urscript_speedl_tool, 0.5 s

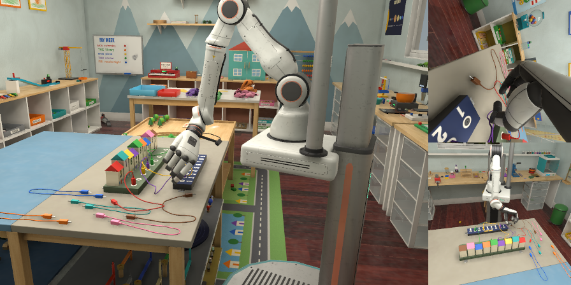R -150 518 1265, -55 83 -10, 11 -5 -99, 10, tips 25 44 155, 25 89 157, 9 61 105, -14 57 93, -30 55 84. Base. Camera 1338, 0 28 96, 100 -2 0

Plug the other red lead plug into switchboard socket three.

speedl(in_tool([0.075, 0.012, 0.009, -0.22, 0.25, -0.59]), a=5)
rq_move(237)
set_thumb([0.000, 0.000, 0.000])
set_index([0.000, 0.000, 0.000])
set_middle([0.000, 0.000, 0.000])
set_ring([0.000, 0.000, 0.000])
set_little([0.000, 0.000, 0.000])
set_base([0.000, 0.000, 0.000])
